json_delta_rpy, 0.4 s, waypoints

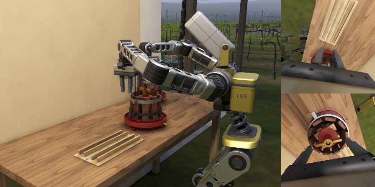R 460 38 242, 0 0 -100, -89 45 0, 110. L 440 290 271, 0 0 -100, 100 0 0, 30. Base. Camera -215 1405 598, 44 -86 -26, -89 -46 -1

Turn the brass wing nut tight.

{"right": {"position": {"x": -54.2, "y": -27.6, "z": 36.2}}, "left": {"position": {"x": 0.0, "y": -0.1, "z": 0.1}, "rotation": {"roll": 0.0, "pitch": 0.1, "yaw": 0.0}}, "base": {"forward": -0.1, "left": 0.0, "turn_left": 0.0}}
